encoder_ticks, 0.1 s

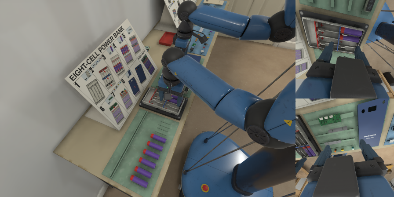R joints 0 -3 100 0 -98 0, 421 -217 104, 0 0 -100, 0 -100 0, 94. L joints -33 3 85 0 -89 -57, 393 11 57, -1 0 -100, -100 1 1, 69. Torso joints 845. Base. Camera 270 422 626, 30 -53 -79, -91 -42 -7
2050,2019,3187,2048,938,2046,94,1672,2085,3017,2052,1040,1396,69,845,0,0,2048

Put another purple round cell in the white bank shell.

2050,2019,3187,2048,938,2046,94,1728,2041,3079,2050,1026,1339,75,845,0,0,2048
